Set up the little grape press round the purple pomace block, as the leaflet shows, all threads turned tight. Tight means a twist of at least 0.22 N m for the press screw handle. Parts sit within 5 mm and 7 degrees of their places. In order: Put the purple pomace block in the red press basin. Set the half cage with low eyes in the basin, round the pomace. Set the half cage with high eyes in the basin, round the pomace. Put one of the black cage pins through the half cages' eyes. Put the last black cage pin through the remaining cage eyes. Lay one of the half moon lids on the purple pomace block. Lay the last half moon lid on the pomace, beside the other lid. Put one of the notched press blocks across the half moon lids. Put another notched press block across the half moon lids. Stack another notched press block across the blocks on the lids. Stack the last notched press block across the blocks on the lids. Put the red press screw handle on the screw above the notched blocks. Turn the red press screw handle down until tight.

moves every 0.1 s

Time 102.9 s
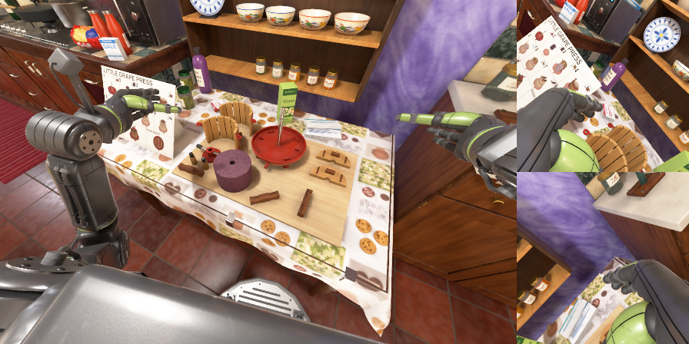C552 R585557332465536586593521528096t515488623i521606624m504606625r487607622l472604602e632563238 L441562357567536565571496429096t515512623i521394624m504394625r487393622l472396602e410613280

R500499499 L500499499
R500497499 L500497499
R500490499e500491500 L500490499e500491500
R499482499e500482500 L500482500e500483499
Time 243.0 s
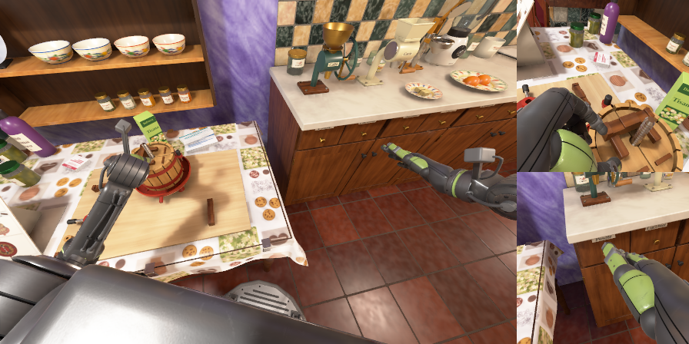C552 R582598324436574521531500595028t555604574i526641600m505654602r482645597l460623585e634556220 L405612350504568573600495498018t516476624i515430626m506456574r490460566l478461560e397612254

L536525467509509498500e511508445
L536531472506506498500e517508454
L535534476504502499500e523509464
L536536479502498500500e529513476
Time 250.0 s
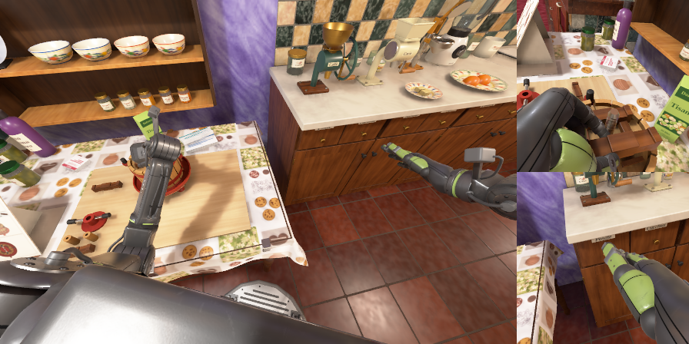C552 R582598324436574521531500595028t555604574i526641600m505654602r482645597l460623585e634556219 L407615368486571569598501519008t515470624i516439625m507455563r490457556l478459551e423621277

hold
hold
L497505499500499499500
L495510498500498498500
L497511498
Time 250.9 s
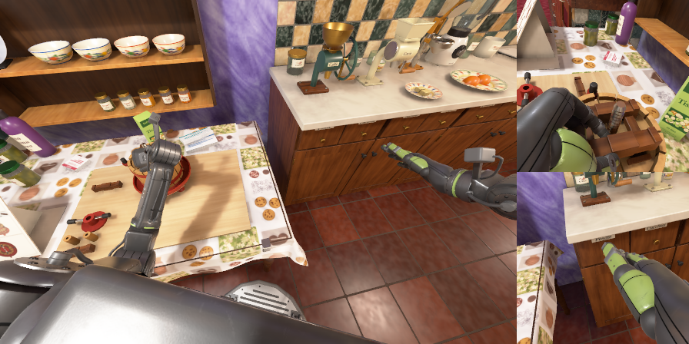C552 R582598324436574521531500595028t555604574i526641600m505654602r482645597l460623585e634556219 L406620367486572568598499520008t515470624i516439625m507455563r490457556l478459551e423622274

L499504499
L500504499
L500503499
L500502499
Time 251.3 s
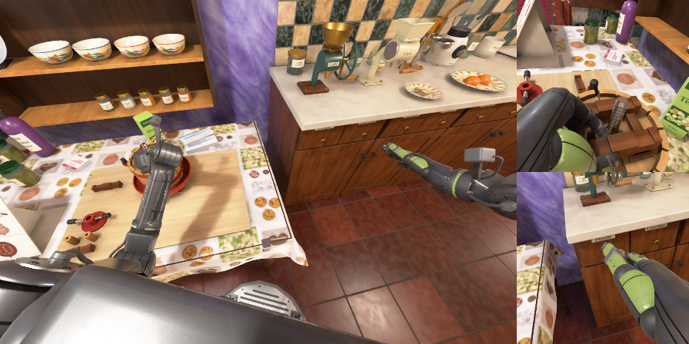C552 R582598324436574521531500595028t555604574i526641600m505654602r482645597l460623585e634556219 L406622367486572568598499521008t515470624i516439625m507455563r490457556l478459551e424623273

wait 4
Lt501491498i501509498
Lt499500500i500501500
Lt500502500i500498500
Lt500504500i500496500
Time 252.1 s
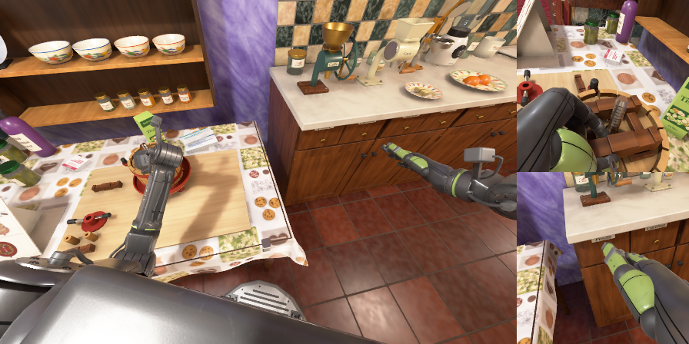C552 R582598324436574521531500595028t555604574i526641600m505654602r482645597l460623585e634556220 L406622367486572568598499521012t515472625i516437626m507455563r490457556l478459551e424623273

Lt500506499i500492499m500500502r500501502l500501501
L499499500t500505500m500503504r500502506l501503503
Lt500502500i499496500m500501506r500501504l501502505
Lm500500506r500501503
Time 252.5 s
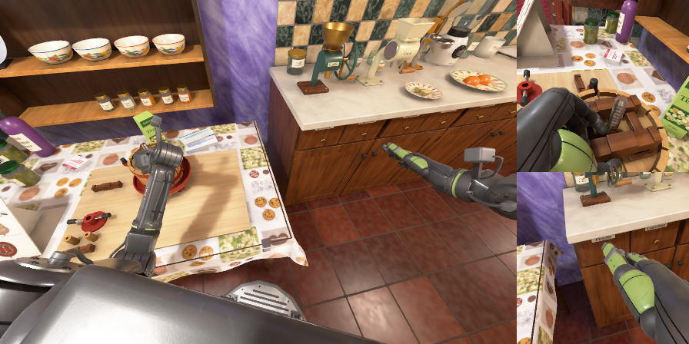C552 R582598324436574521531500595028t555604574i526641600m505654602r482645597l460623585e634556219 L406622367486572568598499520019t515477624i515430625m507456568r490459560l479461555e424623273

Lm500500506r500501505
Lm500500502l500499503
Lm500500502r500500504l500500504
Lm500500502l500500502
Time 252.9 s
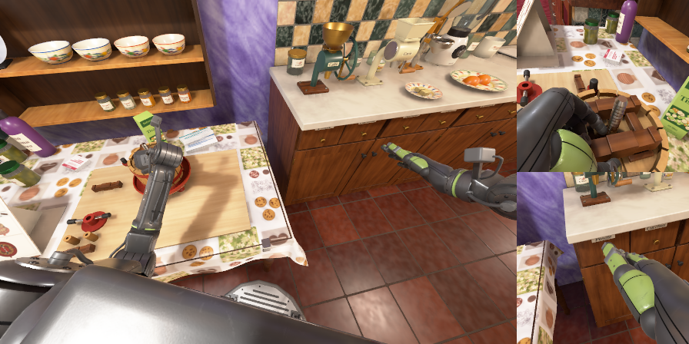C552 R582598324436574521531500595028t555604574i526641600m505654602r482645597l460623585e634556219 L406622367486572568598499520019t515477624i515429626m507456571r490460565l478461559e424623273

L499494499l501500501
L499485499m500500502l501500501e496496506
L499477498500501500500e493494509
L498471495499503500500
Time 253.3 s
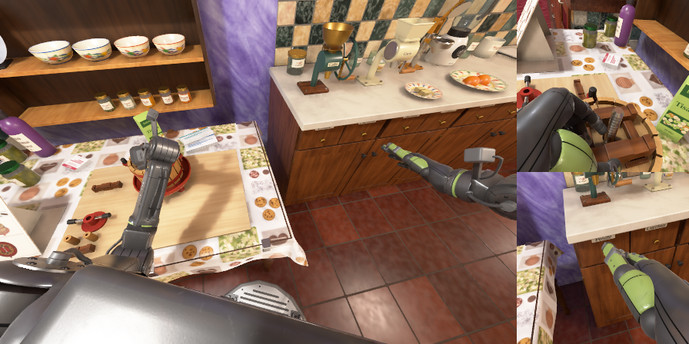C552 R582598324436574521531500595028t555604574i526641600m505654602r482645597l460623585e634556219 L406616367487572568598499519019t515477624i515430626m507457574r490460566l479461560e422621275

L495474487496508500500
L491484477492516500500
L488494471490521500500
L488502470490523501500
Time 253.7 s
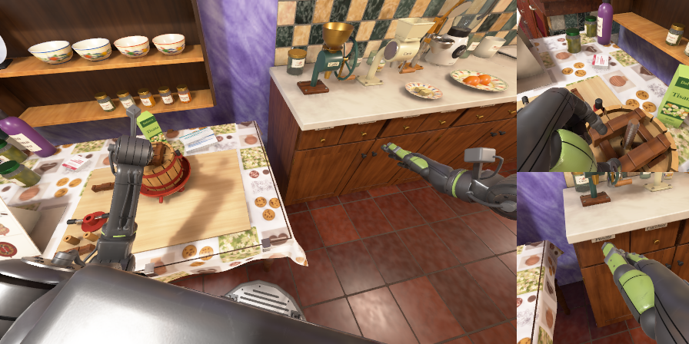C552 R582598324436574521531500595028t555604574i526641600m505654602r482645597l460623585e634556219 L403610357503580561600500495019t515477624i515430626m507457574r490460566l479461560e414620270

L490508471489523502500e472494462
L491510472489522503500e474492462
L492510473490522503500e478491463
L493510474490522504500e481489464
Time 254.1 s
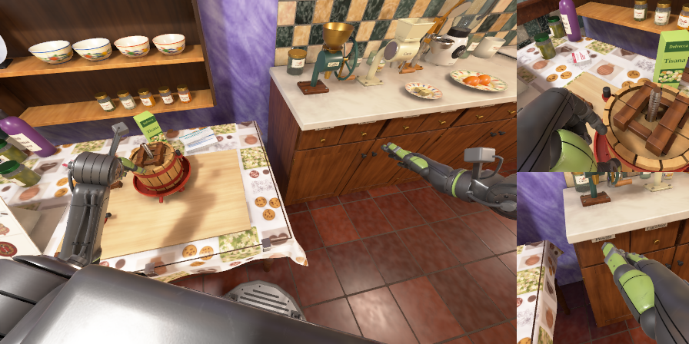C552 R582598324436574521531500595028t555604574i526641600m505654602r482645597l460623585e634556220 L400615345517588544593501462019t515477624i515430626m507457574r490460566l479461560e403616254

L494510474490522505500
L494510474491522506500
L494511475492522506500
L495512475492522507500
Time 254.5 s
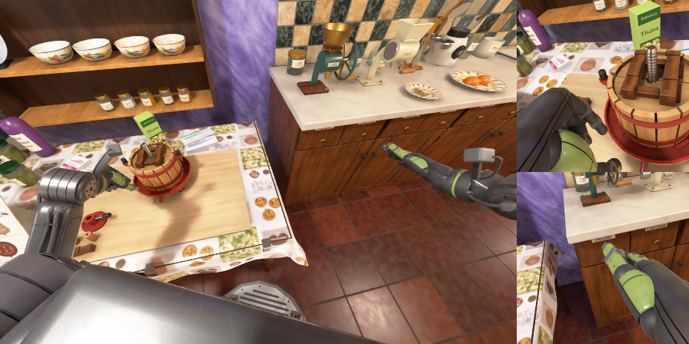C552 R582598325436574521531500595028t555604574i526641600m505654602r482645597l460623585e634556220 L397620333520595525575502434019t515477624i515430626m507457574r490460566l479461560e397611239

L495513474492522508500
L496513474492522508500
L496513473493522508500
L496514472495522509500
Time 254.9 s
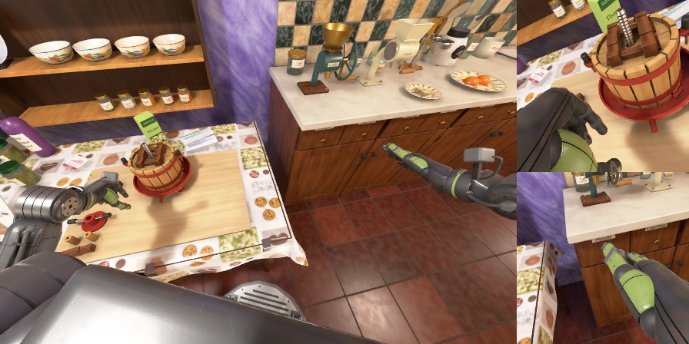C552 R582598325436574521531500595028t555604574i526641600m505654602r482645597l460623585e634556220 L395626321513599508549501413019t515477624i515430626m507457574r490460566l479461560e394604225

L496516471495522509500
L496517471496522509500
L496517475497519508500
L497516481498513506500e512498480
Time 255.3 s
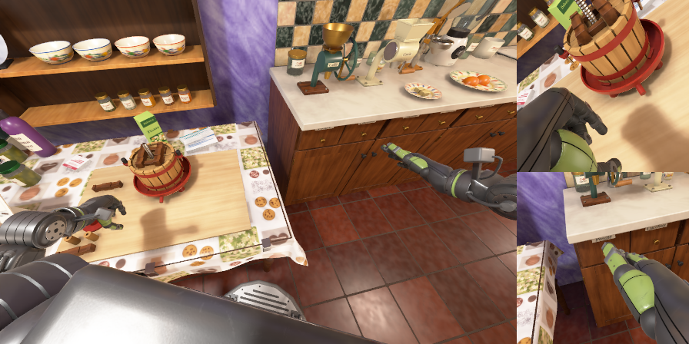C551 R582598325436574521531500595028t555604574i526641600m505654602r482645597l460623585e634556220 L393634310502600500520500402019t515477624i515430626m507457574r490460566l479461560e394597212

L499511489499508503500e513507489
L500505496
hold
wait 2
L500500501
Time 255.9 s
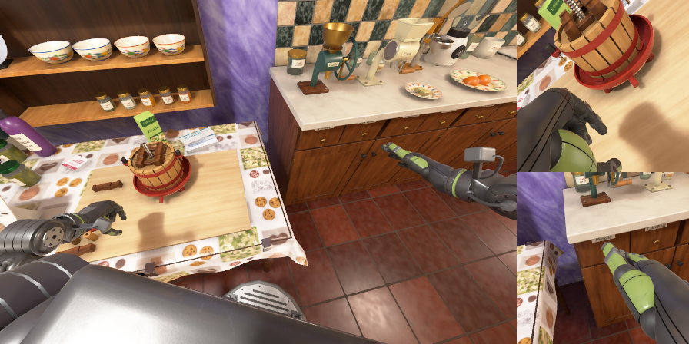C552 R582598325436574521531500595028t555604574i526641600m505654602r482645597l460623585e634556220 L393636307500600500516500401019t515477624i515430626m507457574r490460566l479461560e398598209

L501500501
L501500501
hold
hold
B500501500
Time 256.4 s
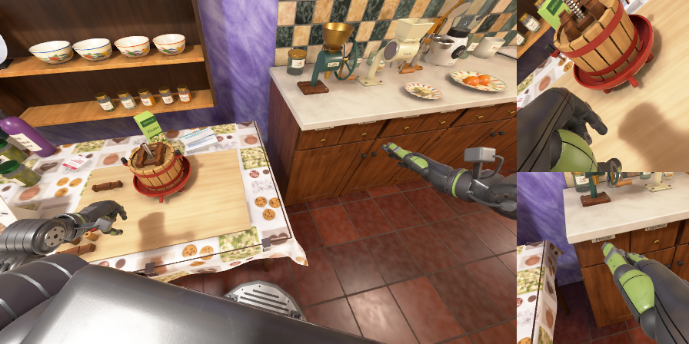C552 R582598325436574521531500595028t555604574i526641600m505654602r482645597l460623585e634556220 L393636308500600500516500401019t515477624i515430626m507457574r490460566l479461560e398598209

B499508504
B498521512
B496536520
B495547525
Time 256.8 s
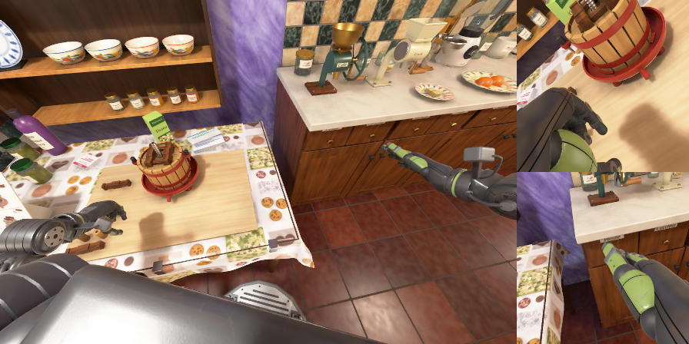C551 R581598325436574521531500595028t555604574i526641600m505654602r482645597l460623585e631556221 L391635308499600500516500401019t515477624i515430626m507457574r490460566l479461560e395598210

B495551527
B495550527
B495545524
B496533518
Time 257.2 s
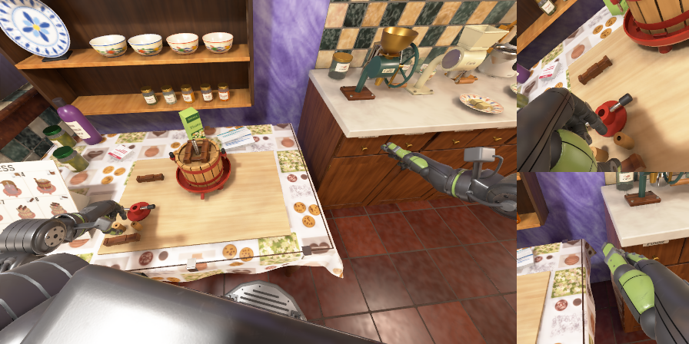C552 R583597324437575521531500595028t555604574i526641600m505654602r482645597l460623585e636556219 L394636308501600500516500401019t515477624i515430626m507457574r490460566l479461560e399598208

B498519510
hold
hold
hold
